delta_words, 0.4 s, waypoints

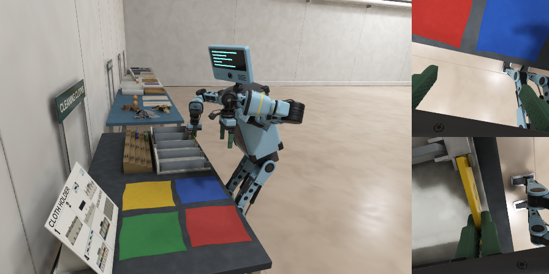R -68 706 1896, 0 100 1, 97 0 25, 5. L 113 432 1138, 0 100 0, -24 0 97, 110. Base. Camera 743, 1 34 94, 100 -4 0

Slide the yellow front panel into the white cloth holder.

R down 3 close 5 B500500500
